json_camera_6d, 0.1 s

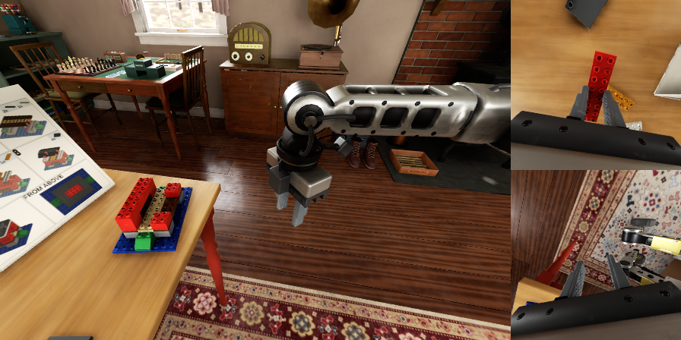R 67 80 413, 0 79 61, 51 53 -68, 38. L -600 307 133, 0 79 61, 35 -57 74, 25. Base. Camera 406, 0 -79 -62
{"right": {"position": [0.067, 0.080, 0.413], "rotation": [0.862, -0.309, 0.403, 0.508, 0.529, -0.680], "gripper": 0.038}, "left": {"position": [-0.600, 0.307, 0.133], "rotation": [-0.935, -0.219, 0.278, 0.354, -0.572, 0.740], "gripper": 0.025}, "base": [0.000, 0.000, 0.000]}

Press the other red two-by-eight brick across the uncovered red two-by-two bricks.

{"right": {"position": [0.067, 0.080, 0.413], "rotation": [0.862, -0.309, 0.403, 0.508, 0.529, -0.680], "gripper": 0.038}, "left": {"position": [-0.561, 0.277, 0.160], "rotation": [-0.935, -0.216, 0.281, 0.354, -0.576, 0.737], "gripper": 0.015}, "base": [0.000, 0.000, 0.000]}
